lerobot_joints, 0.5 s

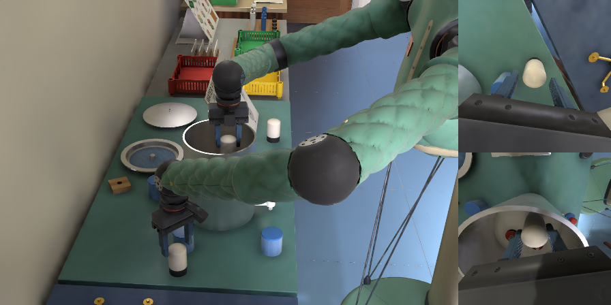R joints 58 26 -68 113 -115 106 158, 645 17 213, 0 0 -100, -99 -16 0, 46. L joints 89 51 -117 99 83 -62 4, 755 335 87, 0 0 -100, 71 70 0, 63. Torso joints 733. Base. Camera 550 1469 1058, 5 -85 -52, -100 -6 0
{"right_j1.pos": 57.6, "right_j2.pos": 26.2, "right_j3.pos": -68.4, "right_j4.pos": 113.1, "right_j5.pos": -115.4, "right_j6.pos": 105.7, "right_j7.pos": 158.4, "right_grip.pos": 42, "left_j1.pos": 88.7, "left_j2.pos": 51.4, "left_j3.pos": -117.2, "left_j4.pos": 99.4, "left_j5.pos": 83.4, "left_j6.pos": -62.2, "left_j7.pos": 4.5, "left_grip.pos": 57, "t1.pos": 732.8, "forward.pos": 0.0, "left.pos": 0.0, "turn_left.pos": 0.0}

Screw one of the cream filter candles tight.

{"right_j1.pos": 57.6, "right_j2.pos": 26.2, "right_j3.pos": -68.3, "right_j4.pos": 113.1, "right_j5.pos": -115.4, "right_j6.pos": 105.8, "right_j7.pos": 158.9, "right_grip.pos": 52, "left_j1.pos": 87.6, "left_j2.pos": 51.0, "left_j3.pos": -117.1, "left_j4.pos": 98.7, "left_j5.pos": 82.8, "left_j6.pos": -61.4, "left_j7.pos": 4.5, "left_grip.pos": 57, "t1.pos": 732.4, "forward.pos": 0.0, "left.pos": -0.1, "turn_left.pos": 0.0}
